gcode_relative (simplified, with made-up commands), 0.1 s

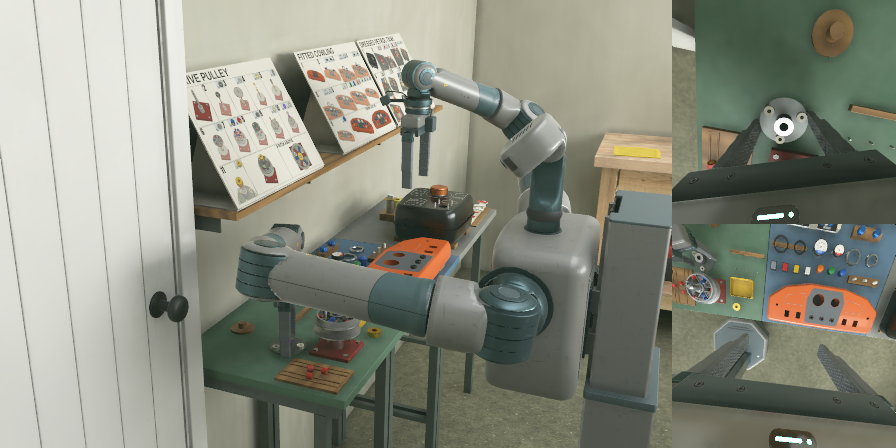R 432 -403 1154, 0 0 -100, 0 -100 0, 128. L 620 -42 815, 0 0 -100, 34 -94 0, 87. Camera -115 1371 1632, 38 -87 -31, -92 -40 0

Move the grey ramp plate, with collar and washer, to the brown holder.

T2 G91 G1 X0.0 Y0.0 Z0.0 A0.0 B0.0 C0.0 S77.2
